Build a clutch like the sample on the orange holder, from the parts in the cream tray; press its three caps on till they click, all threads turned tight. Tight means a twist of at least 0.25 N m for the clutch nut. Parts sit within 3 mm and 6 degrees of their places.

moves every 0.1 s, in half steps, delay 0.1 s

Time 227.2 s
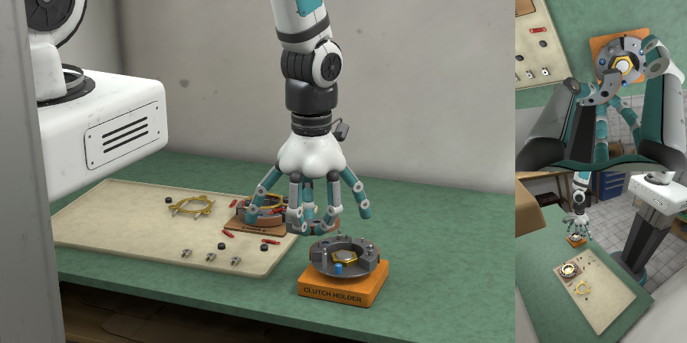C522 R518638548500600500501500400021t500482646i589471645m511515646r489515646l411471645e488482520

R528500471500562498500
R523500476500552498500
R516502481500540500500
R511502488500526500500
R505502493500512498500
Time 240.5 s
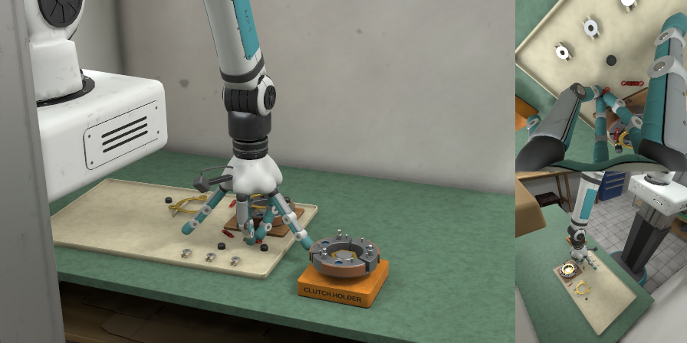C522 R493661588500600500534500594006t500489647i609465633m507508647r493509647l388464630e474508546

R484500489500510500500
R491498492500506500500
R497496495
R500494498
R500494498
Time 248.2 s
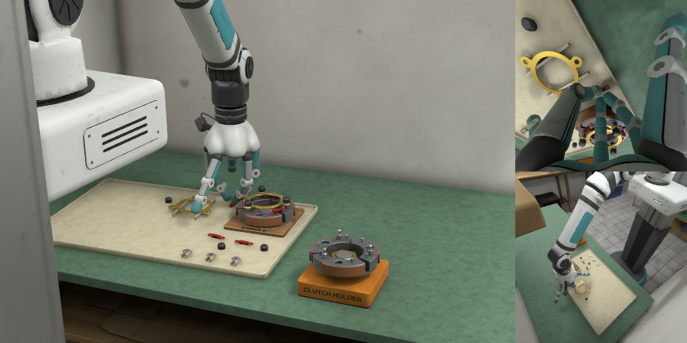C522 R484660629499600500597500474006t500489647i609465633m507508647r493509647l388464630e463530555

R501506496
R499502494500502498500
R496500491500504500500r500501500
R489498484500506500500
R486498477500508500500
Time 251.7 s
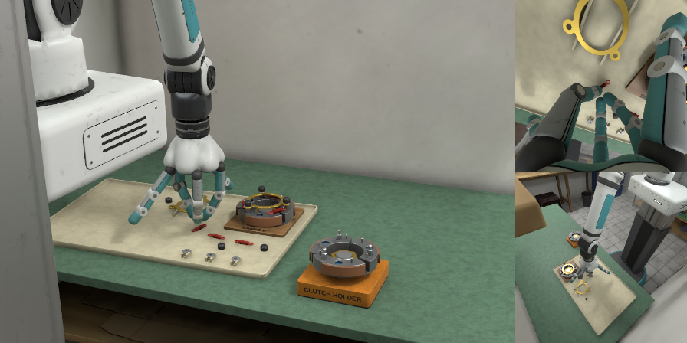C522 R469655601500600500570500429007t500489647i609465633m507509647r493509647l388464630e457505551

R500476498
R500488498
hold
hold
Rm500501500r501500500
Rt500489504m506509504r494509504
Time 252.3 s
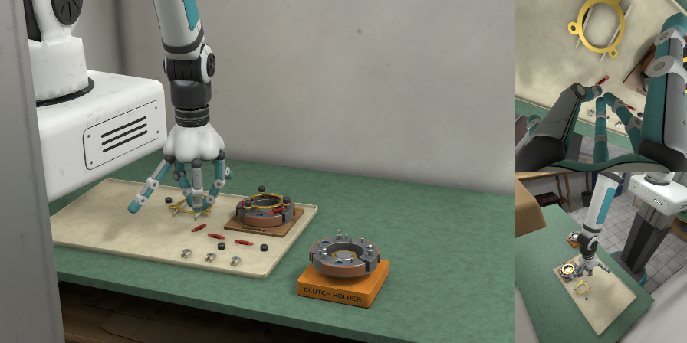C522 R469651601500600500570500429007t500489647i609465633m507509647r493509647l388464630e457501550

Rt500465509m518526508r479529508
Rt500442506m535548505r468545506
Rt500440498m536550499r462553497
Rt500456493
Rt500474492m517523492r483523492
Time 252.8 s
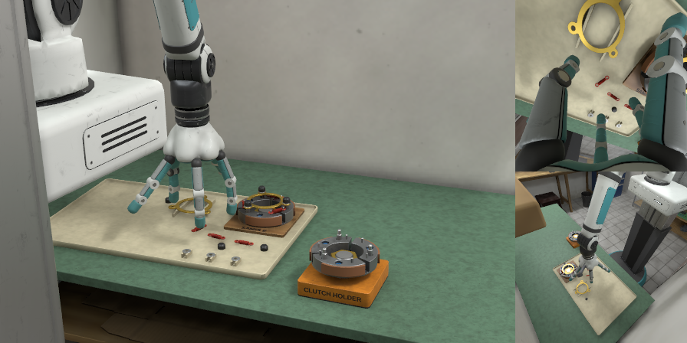C522 R469651601500600500570500429126t500427653i609465633m541556653r458557653l388464630e457501550

hold
Rm505507496
Rt500505499m501502498r500500498l499500499
Rt500511500m498497500r503496500
Rt500513500m496494500r505494500
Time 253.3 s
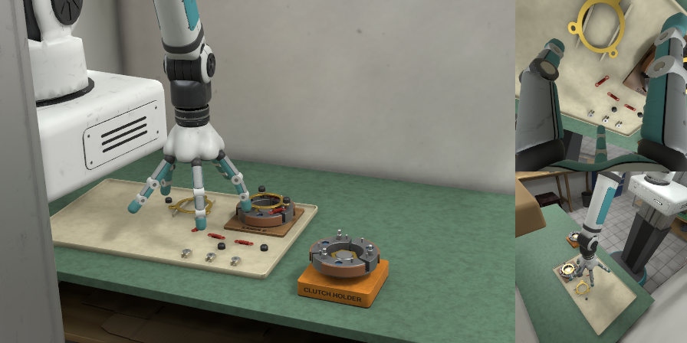C522 R469651601500600500570500429158t500413647i609465633m552572647r448571647l389464631e457501550

Rt500511500m494492500r505492500
Rt500507500m494492500r506492500l498499498
Rt500505500m494492500r506492500
Rt500504500m494492500r506492500
Rt500504500m494492500r506492500
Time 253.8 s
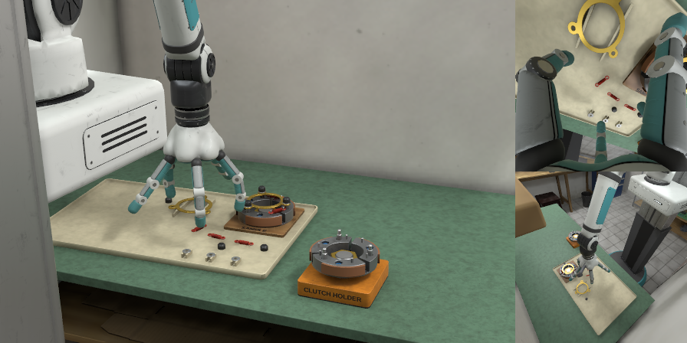C522 R469651601500600500570500429131t500428647i609465633m543560647r457560647l388464630e457501550

Rt500505500m494492500r506491500
Rt500506500m494491500r506491500
Rt500507500m494491500r506491500
Rt500507500m494491500r507491500
Rt500508500m493491500r507491500
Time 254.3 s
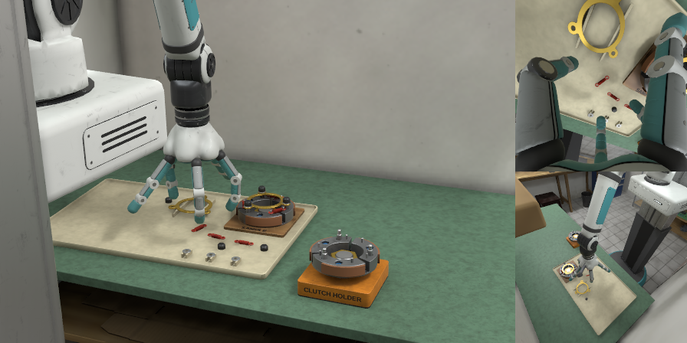C522 R469651601500600500570500429104t500436647i609465633m535547647r466547647l388464630e457501550

Rt500508500m493491500r507491500
Rt500508499m493491497r507491496
Rt500508500m493490493r507490492
Rt500509500m493490489r507491489
Rt500510498m494491488r506492489
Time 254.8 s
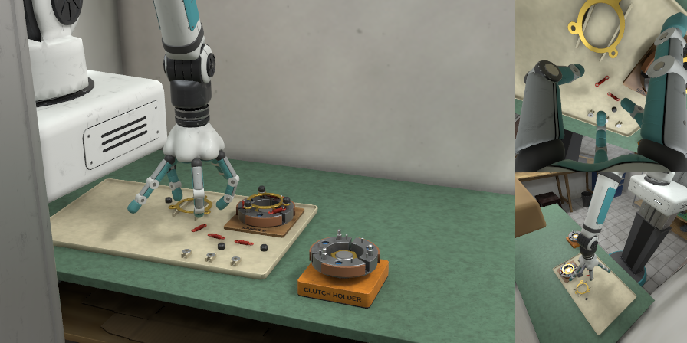C522 R469651601500600500570500429072t500449647i609465633m524533643r477532642l388464630e457501550

Rt500511494m494492492r506492493
Rt500511490m494492496r506491496
Rt500511489m493492499r506491499
Rt500510492m493491500r506491500
Rt500510496m497496500r503496500
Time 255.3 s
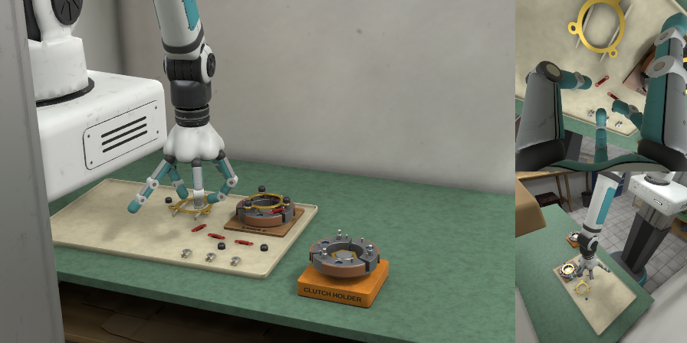C522 R469651601500600500570500429039t500466636i609465633m514520633r486520633l388464630e457501550

Rt500508498m497495499r503496499
Rt500506499
Rt500505500m498497500
Rt500506500
Rt500505500r501499500
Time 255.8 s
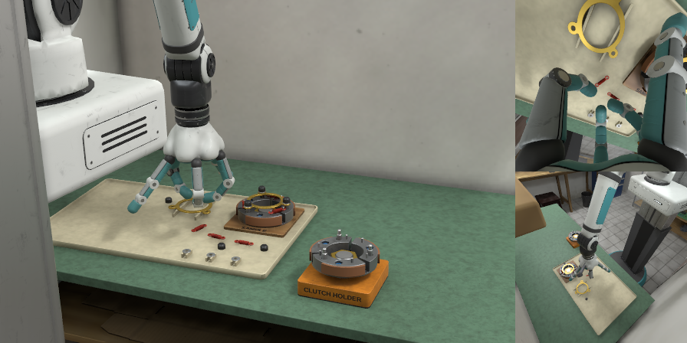C522 R469651601500600500570500429023t500477633i609465633m510514633r489515632l388464630e457501550

Rt500501499r500500501
Rt500502498i503499497m498498498r502498499l500500499
Rt500501500i504499496m500500499r500499500l499500499
Rt500501500m499499499r501499499
Rt500502499i502499498m499498499r501498499l499500499
Rt500505497i498500501m497496498r503496497l503501503
Ri495501504m498497498l506502505
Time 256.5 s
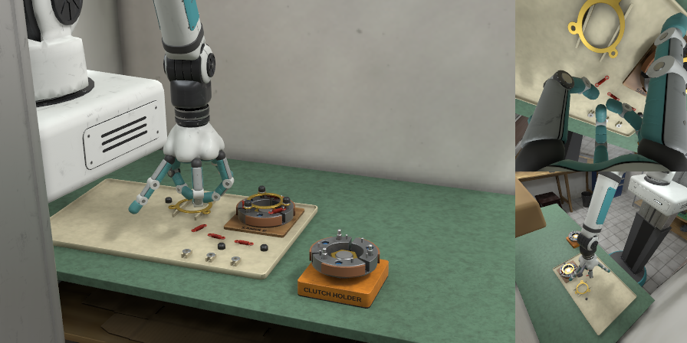C522 R469651601500600500570500429017t500482632i609465633m509512632r490513632l390464632e457501550

R500496498500498500500t500500502i504499496m502502502r499502502l496499496
R502496500500492500500i505499495l495498495
R502496502500488500500r498503502
R502498500500492500500m501502501
R500500498500496500500
